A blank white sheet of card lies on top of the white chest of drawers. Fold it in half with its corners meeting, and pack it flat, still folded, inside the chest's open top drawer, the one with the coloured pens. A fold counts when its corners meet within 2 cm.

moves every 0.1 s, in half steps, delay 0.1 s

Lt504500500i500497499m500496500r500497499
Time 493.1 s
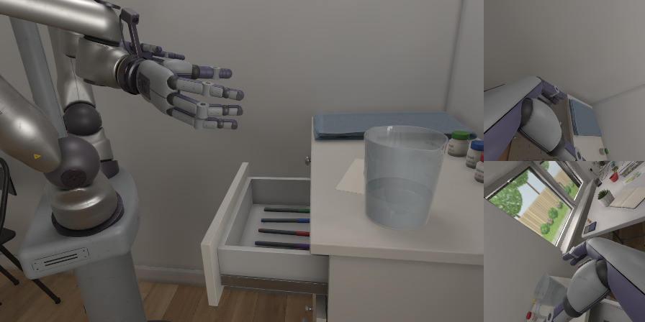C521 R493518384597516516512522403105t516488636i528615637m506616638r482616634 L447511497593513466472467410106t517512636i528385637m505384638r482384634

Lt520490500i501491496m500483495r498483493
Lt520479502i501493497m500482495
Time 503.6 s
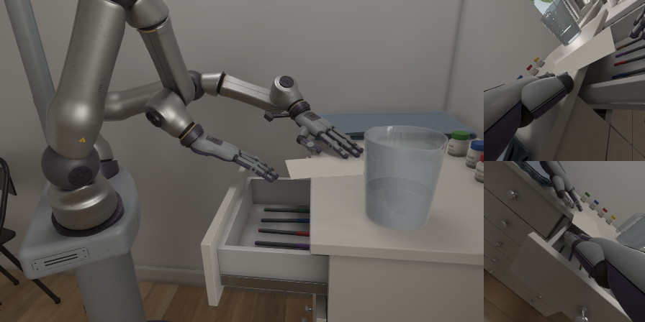C521 R486590442509600499599491490033t561614582i533659605m505670611r478661606 L550589469521597486451523584053t559402578i534339602m505327608r478340606

hold
Lt499500500
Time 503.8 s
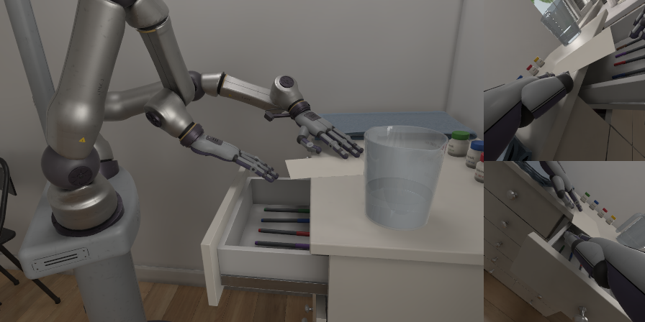C521 R486590442509600499599491490033t561614582i533659605m506670611r478661606 L550589469520597486451523584053t561402579i534339602m506327608r478340606

R506500500
R515500500
R527500500500502500500
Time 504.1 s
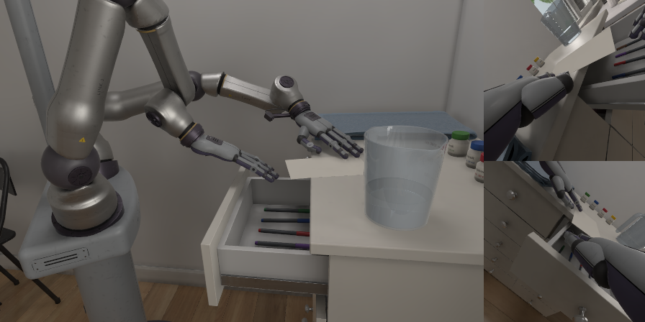C521 R487590442509600499599491490033t561614582i533659605m505670611r478661606 L550589469520597486451523584053t559402579i534339602m506327608r478340606

R540498502 Lt501500500
R545488503500502500500 Lt502500500
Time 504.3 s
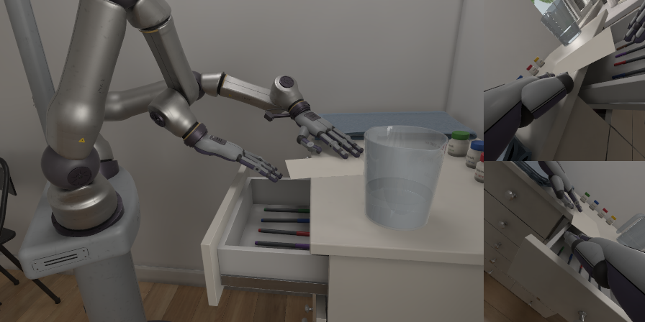C521 R491590442509600499599491489033t561614582i533659605m505670611r478661606 L550589469520597486451523584053t559402579i534339602m505327608r478340606

R539476503
R528462502 Lt499500500
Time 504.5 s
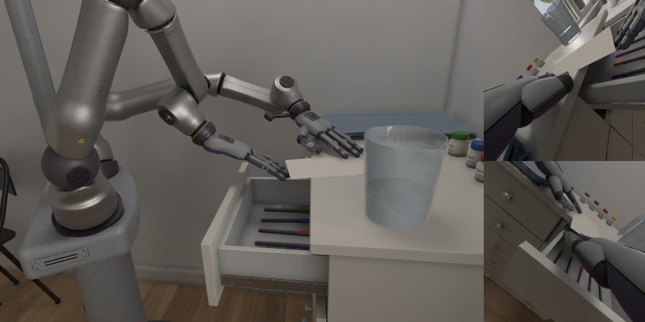C521 R496588442509600499599491488033t561614582i533659605m505670611r478661606 L550589469521597486451523584053t560402579i534339602m506327608r478340606

R519450500
R519446500500500494500
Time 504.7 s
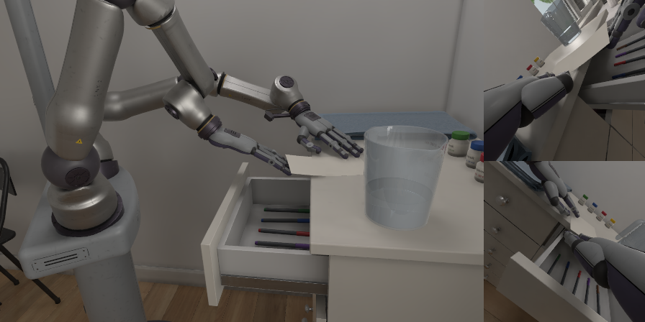C521 R498583442509600499599491488033t561614582i533659605m505670611r478661606 L550589469520597486451523584053t560402579i534339602m506327608r478340606

R525450500499500490500
R536458501500500485500 Lt501500500
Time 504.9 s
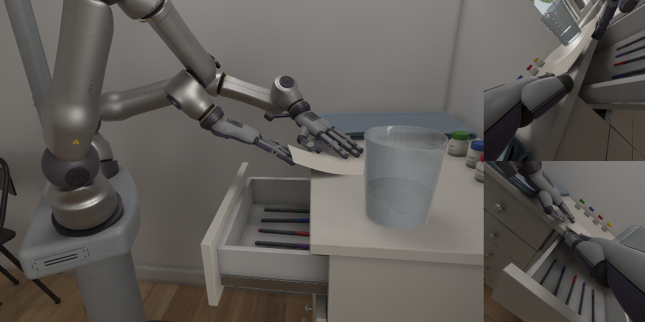C521 R501577442512599498599488488033t561614582i533659605m506670611r478661606 L550589469520597486451523584053t559402579i534339602m505327608r478340606

R546468498498500482500 Lt502500500
R552476498498500482500
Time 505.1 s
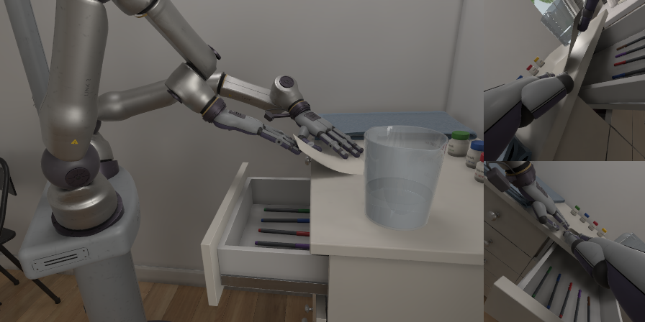C521 R505573442517598498598482488033t561614582i533659605m505670611r478661606 L550589469520597486451523584053t560402578i534339602m505327608r478340606

R556480499498500486500 Lt499500500
R556486499
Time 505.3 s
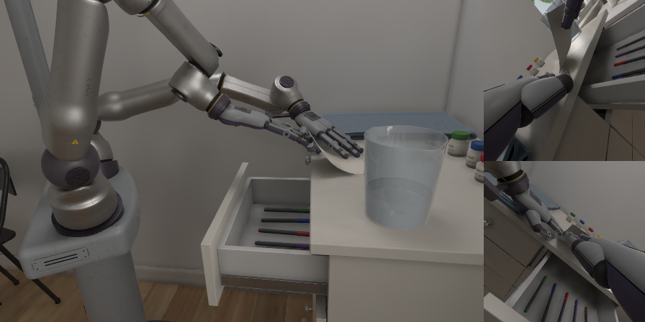C521 R511570442524597497596476489033t561614582i533659605m505670611r478661606 L550589469520597486451523584053t561402579i534339602m505327608r478340606

R554492500
R544496499501500497500
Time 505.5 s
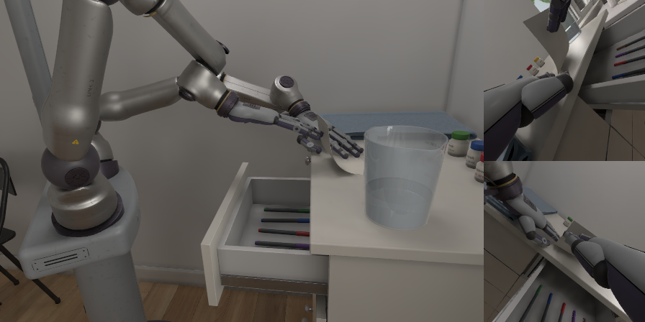C521 R518569442525597496596475489033t561614582i533659605m506670611r478661606 L550589469520597486451523584052t559402579i534339602m506327608r478340606

R530500501 Lt501500500
R516500499 Lt502500501
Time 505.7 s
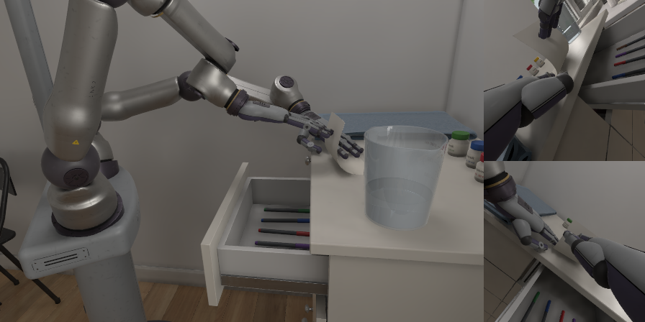C521 R522568442526597497596474489033t561614582i533659605m506670611r478661606 L550589469521597486451523584052t559402579i534339602m506327608r478340606

R506500500
Rm500500499 Lt499500499
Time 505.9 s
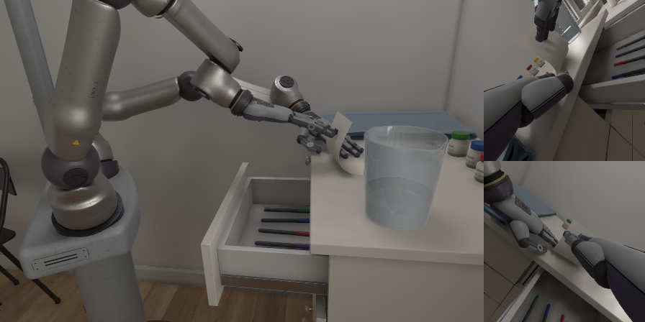C521 R523568442526597497596474489033t561614582i533659605m505670611r478661606 L550589469520597486451523584053t560402579i534339602m505327608r478340606

Rm500499499 Lt498500499
Lt499500499
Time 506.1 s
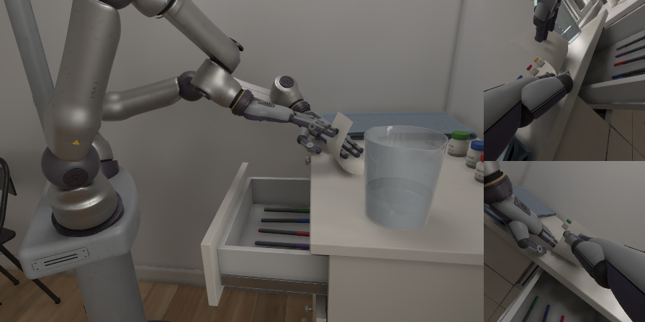C521 R523568442526596497596474489034t561614582i533659605m505671610r478661606 L550589469520597486451523584052t560402579i534339602m505327608r478340606

R506504500
R519508500
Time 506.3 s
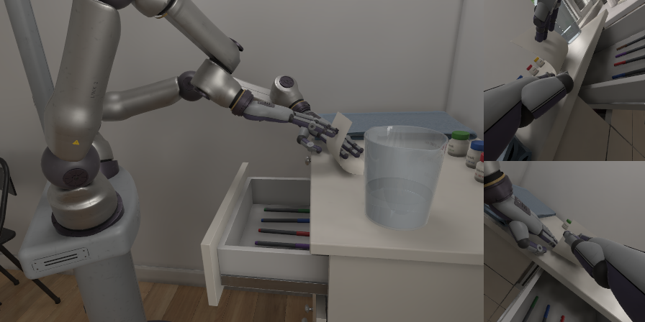C521 R523569442526596497596474489033t561614582i533659605m506670610r478661606 L550589469520597486451523584052t559401578i534339602m506327608r478340606

R527512500 Lt502500501
R531516499m500500501
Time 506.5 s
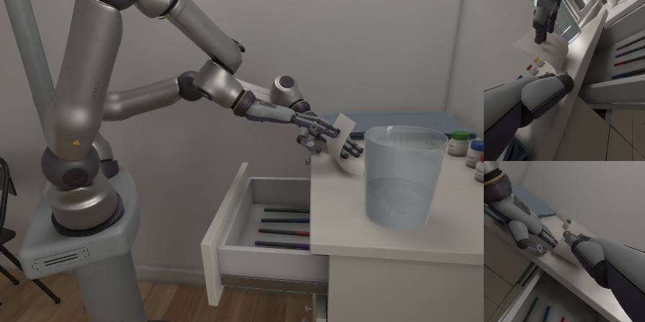C521 R526570442526597497596474489033t561614582i533659605m506670609r478661606 L550589469520597486451523584052t559402578i534339602m506327608r478340606

R529518499m500499502 Lt499500500
R523518499m500499503
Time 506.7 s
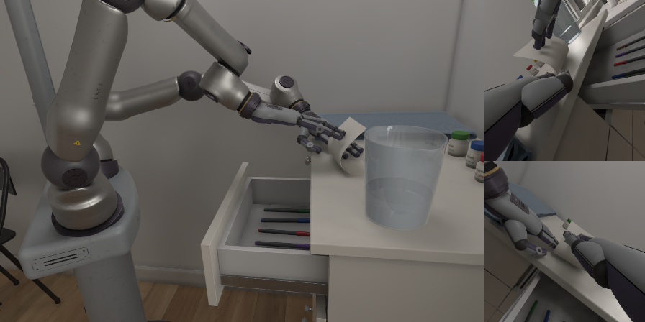C521 R529571442526597497596474489033t561614582i533659605m505670609r478661606 L550589469520597486451523584052t561402579i534339602m506327608r478340606

R506516500m500498504
R487514500m500499502
